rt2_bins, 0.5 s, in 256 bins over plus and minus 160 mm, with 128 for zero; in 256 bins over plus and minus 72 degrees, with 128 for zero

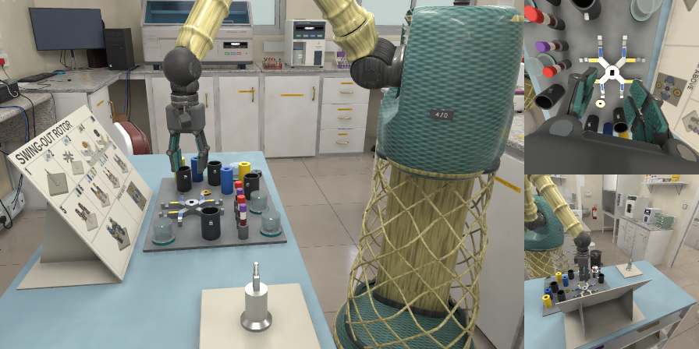R 640 -545 144, -1 0 -100, 30 -95 0, 53. Camera 1387 5 475, -84 -40 -37, -43 90 1

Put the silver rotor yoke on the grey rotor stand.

0 127 127 77 128 127 129 133
